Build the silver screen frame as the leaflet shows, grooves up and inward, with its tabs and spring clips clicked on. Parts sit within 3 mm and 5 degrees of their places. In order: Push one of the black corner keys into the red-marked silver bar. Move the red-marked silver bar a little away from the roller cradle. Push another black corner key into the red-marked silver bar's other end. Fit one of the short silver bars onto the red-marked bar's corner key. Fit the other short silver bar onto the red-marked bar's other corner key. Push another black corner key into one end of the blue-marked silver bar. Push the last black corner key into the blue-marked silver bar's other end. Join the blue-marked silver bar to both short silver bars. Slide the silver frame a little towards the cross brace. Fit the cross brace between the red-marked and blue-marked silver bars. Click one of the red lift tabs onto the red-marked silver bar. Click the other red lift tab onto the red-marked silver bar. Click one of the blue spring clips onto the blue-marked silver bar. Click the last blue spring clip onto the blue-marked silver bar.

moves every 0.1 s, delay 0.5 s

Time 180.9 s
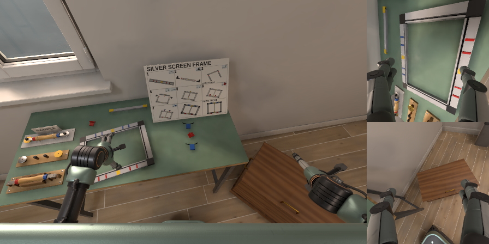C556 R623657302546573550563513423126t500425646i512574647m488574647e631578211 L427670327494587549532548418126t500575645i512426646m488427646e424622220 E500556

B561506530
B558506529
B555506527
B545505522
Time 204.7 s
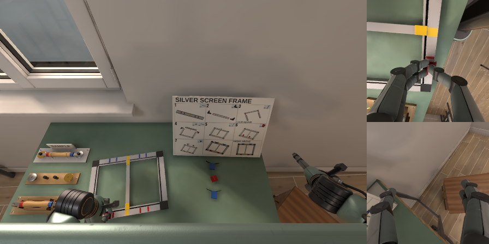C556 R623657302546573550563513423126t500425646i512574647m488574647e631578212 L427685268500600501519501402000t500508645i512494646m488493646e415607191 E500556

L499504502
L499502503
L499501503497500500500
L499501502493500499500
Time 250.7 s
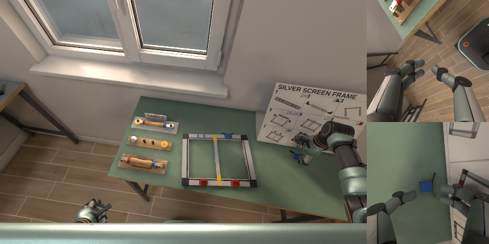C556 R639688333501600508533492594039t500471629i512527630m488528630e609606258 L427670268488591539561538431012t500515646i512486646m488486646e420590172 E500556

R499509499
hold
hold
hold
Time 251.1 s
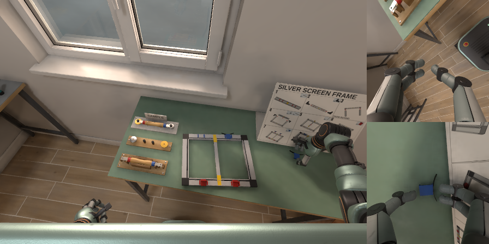C556 R639693333501600507534493594039t500471629i512527630m488528630e607607262 L427670268488591539561538431012t500515646i512486646m488486646e420590172 E500556

Rt500506500i500496500m500496500
Rt500507500i500495500m500495500
hold
Ri500495500m500495500
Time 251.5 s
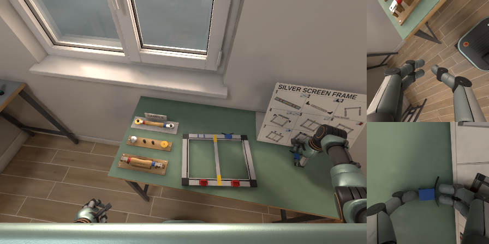C556 R639695333501600507534493594039t500471629i512527630m488528630e606607263 L427670268488591539561538431012t500515646i512486646m488486646e420590172 E500556

Ri500495500m500495500
Rt500496500i500500501m500495500
Rt500498500i500500499m500500499
R500500499t500502498i500498499m500499499
Rt500506498i500496498m500497498
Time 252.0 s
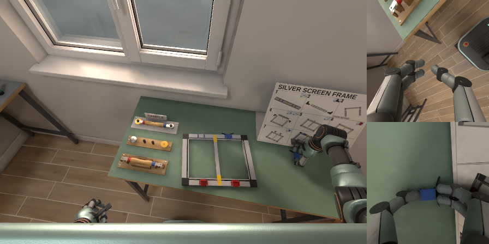C556 R639696333501600507534493594028t500477629i512523630m488523630e606607263 L427670268488591539561538431012t500515646i512486646m488486646e420590172 E500556

Rt500506498
R499499500t500506498i500494498m500495498
hold
hold
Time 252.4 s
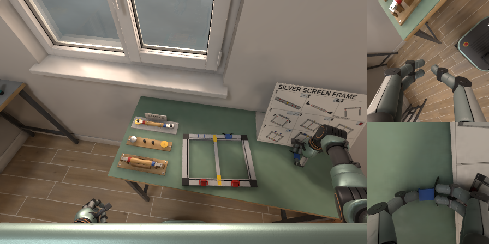C556 R639696333501600507534493594028t500475629i512521630m488520630e606607263 L427670268488591539561538431012t500515646i512486646m488486646e420590172 E500556

R499493500
R499486500501499499500
R493482499505495496500
R485481497509489494500
R479480496512485492500
R473481497515482489500
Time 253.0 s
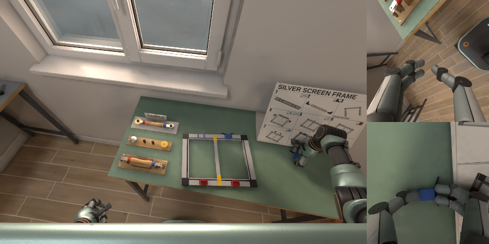C556 R639696333501600507534493594025t500477629i512520630m488520630e606607263 L427670268488591539561538431012t500515646i512486646m488486646e420590172 E500556

R469484498517480486500
R468488498517480485500
R472491499514483486500
R483494500508490491500
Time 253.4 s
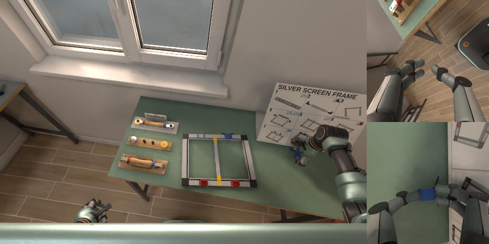C556 R635688333507598516523483596025t500477629i512520630m488520630e609609247 L427670268488591539561538431012t500515646i512486646m488486646e419590172 E500556

R492497500504495496500
hold
hold
R500500500500500500500
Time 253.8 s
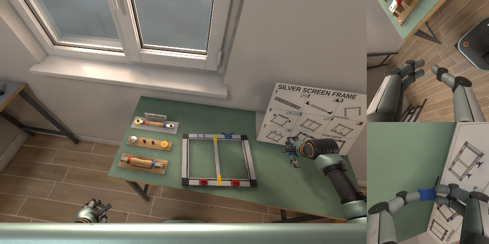C556 R622682333518589542489459591025t500477629i512520630m488520630e608611230 L427670268488591540561538431012t500515646i512486646m488486646e420590172 E500556

hold
B500502502
B500510510
B499523524
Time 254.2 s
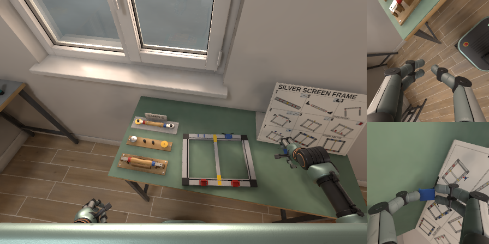C556 R619681333520585549480455587025t500477629i512520630m488520630e607611227 L427670268488591540561538431012t500515646i512486646m488486646e420590172 E500556

B498538538
B496550549
B496557557
B495561561
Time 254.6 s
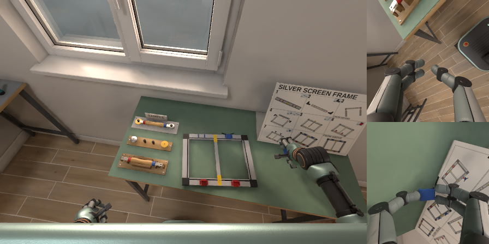C556 R619681333519585549480455587025t500477629i512520630m488520630e606611227 L427670268488591540561538431012t500515646i512486646m488486646e418590172 E500556

B495558559
B495554555
B497544546
B498532533
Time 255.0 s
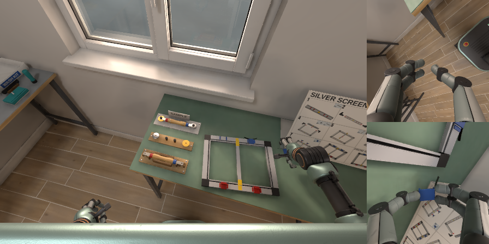C556 R618681333519585549480455587025t500477629i512520630m488520630e609611224 L426670268488591539561538431012t500515646i512486646m488486646e419590174 E500556

B499517518
hold
hold
hold
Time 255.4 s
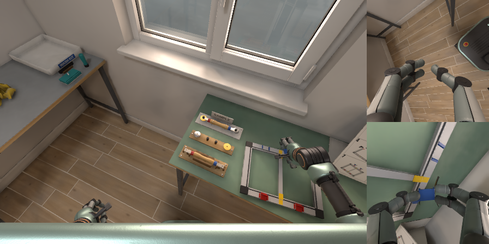C556 R620681333520585549480455587025t500477629i512520630m488520630e609611227 L428671268488591540561538431012t500515646i512486646m488486646e421590172 E500556

hold
hold
hold
hold
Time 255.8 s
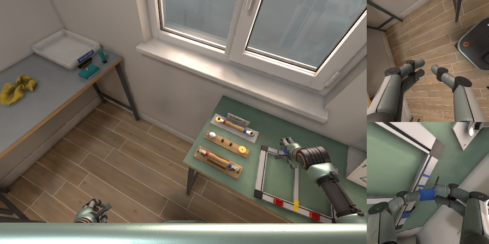C556 R620681333520585549480455587025t500477629i512520630m488520630e609611228 L428671268488591540561538431012t500515646i512486646m488486646e422590172 E500556

hold
hold
Rt500505499i500493497m500495499
R500500501498502502500
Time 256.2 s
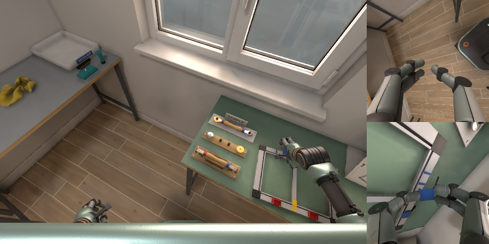C556 R619681333520585549480455587025t500477629i512520630m488520630e608611227 L428670268488591540561538431012t500515646i512486646m488486646e420590172 E500556

R499501502495506506500
R500503505491512510500
R502507507486518514500
R502509508483521516500
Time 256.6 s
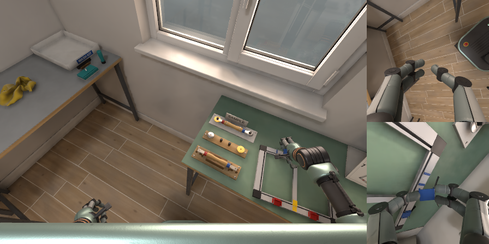C556 R619681333520585549480455587025t500477629i512520630m488520630e607611227 L427670268488591540561538431012t500515646i512486646m488486646e419590172 E500556

R501510508482522515500
R500510507484520512500
R499510505489514508500
R499510502494508504500
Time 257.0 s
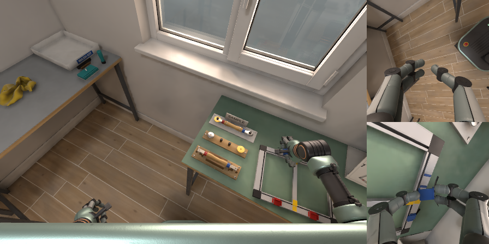C556 R620683334514593534502466594025t500477629i512520630m488519630e606613237 L427670268488591540561538431012t500515646i512486646m488486646e420590172 E500556

R500507500
R500504499
R500502499500500500500
hold
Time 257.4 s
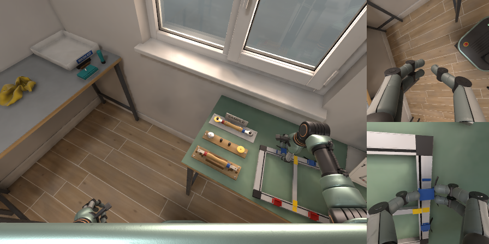C556 R620688336502600510533490594025t500477629i512520630m488519630e601612255 L427670268488591539561538431012t500515646i512486646m488486646e420590171 E500556

hold
hold
hold
hold
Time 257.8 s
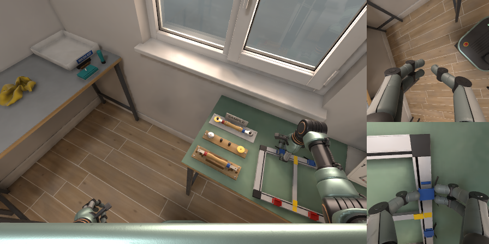C556 R620691337501600507536493593025t500477629i512520630m488519630e600612258 L427670268488591539561538431012t500515646i512486646m488486646e420590172 E500556

hold
R500500500497500501500
R500501501493501502500
R500500502492501502500
R500500502493501502500
R499502500
R499504499
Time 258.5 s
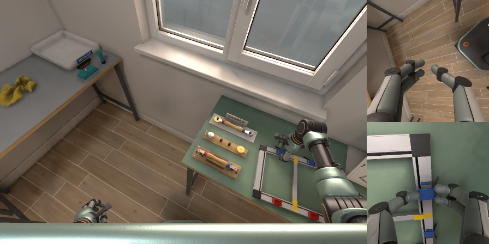C556 R620691337501600505536495593025t500477629i512520630m488519630e599612260 L427670268488591540561538431012t500515646i512486646m488486646e420590172 E500556

R499502497
R499500497
R499500497
R500501498
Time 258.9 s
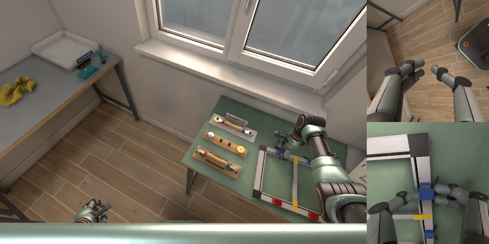C556 R620692337498600496537505593025t500477629i512520630m488519630e597610267 L427670268488591539561538431012t500515646i512486646m488486646e420590171 E500556

hold
hold
Rt500505498i500496498m500497498
Rt500502499i500499499m500499499
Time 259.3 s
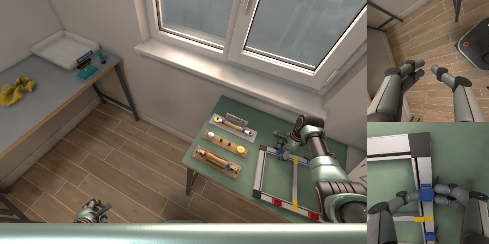C556 R620693337498600496537504593025t500477629i512520630m488519630e597610267 L427670268488591539561538431012t500515646i512486646m488486646e420590172 E500556

Rt500499500i500501500m500501500
Rt500497500i500502500m500502500
Rt500496500i500503500m500504500
Ri500503500
R499499500501500500500
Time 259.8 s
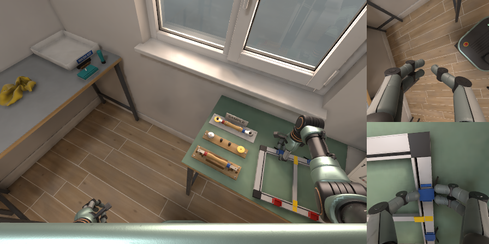C556 R620693337498600496537504593025t500477630i512520630m488519630e597610267 L427670268488591539561538431012t500515646i512486646m488486646e420590172 E500556

R499499499t500497501
Ri500501500
hold
R500499500i500501500m500501500
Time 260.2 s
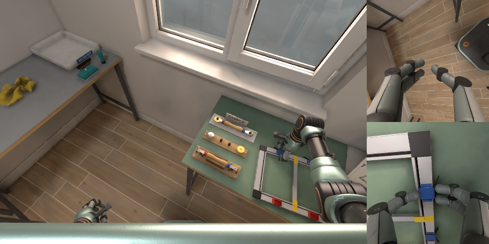C556 R620693336498600496537504593030t500475629i512522630m488522630e597610267 L427670268488591539561538431012t500515646i512486646m488486646e420590172 E500556

R500497500t500501500
R500494500t500502500
R499493499
R499493498501500499500
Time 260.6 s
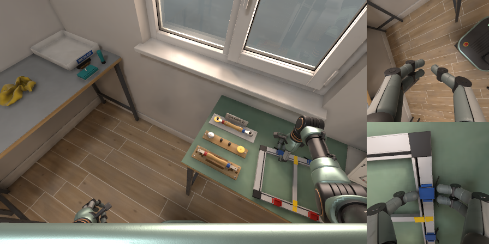C556 R620693336498600497537504593034t500472629i512524630m488524630e597611266 L427670268488591539561538431012t500515646i512486646m488486646e420590172 E500556

R499494498502500498500i500501501
R500497497502500498500
R500498498502500499500
hold
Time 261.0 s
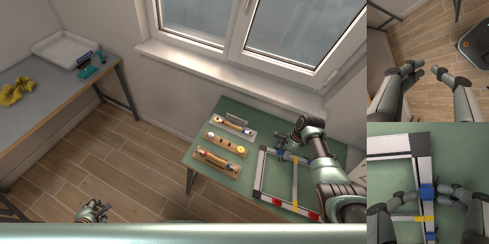C556 R620692336498600497537504593034t500473630i512524630m488524630e598611265 L427670268488591539561538431012t500515646i512486646m488486646e420590172 E500556

hold
hold
hold
Rt500505500i500495500m500496501
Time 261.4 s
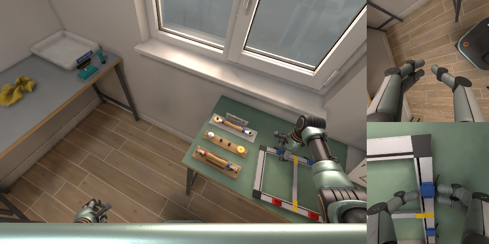C556 R619691336500600499537501593034t500473630i512525631m488525630e598611263 L427670268488591539561538431012t500515646i512486646m488486646e420590172 E500556

hold
Rt500505500i500495500m500495501
Rt500503500i500495500m500495500
Rt500502500i500495500m500495500
Rt500502500i500495500m500494500
